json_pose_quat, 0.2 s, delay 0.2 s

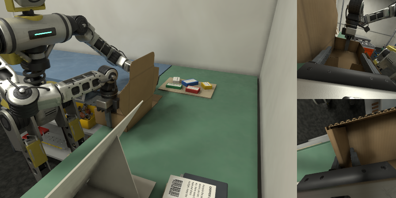R 395 45 23, 0 1 -100, -9 100 1, 23. L 387 220 79, 10 -99 -2, -99 -10 -1, 90. Base. Camera 943 -540 511, -48 76 -44, 85 53 0
{"right": {"position": [0.395, 0.045, 0.023], "rotation": [0.000, -0.047, 0.999, 0.006], "gripper": 0.023}, "left": {"position": [0.387, 0.220, 0.079], "rotation": [0.465, 0.529, -0.481, 0.521], "gripper": 0.090}, "base": [0.000, 0.000, 0.000]}

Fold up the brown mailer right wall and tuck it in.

{"right": {"position": [0.397, 0.042, 0.021], "rotation": [0.000, -0.047, 0.999, -0.002], "gripper": 0.000}, "left": {"position": [0.385, 0.222, 0.070], "rotation": [0.464, 0.534, -0.482, 0.517], "gripper": 0.091}, "base": [0.000, 0.000, -0.001]}
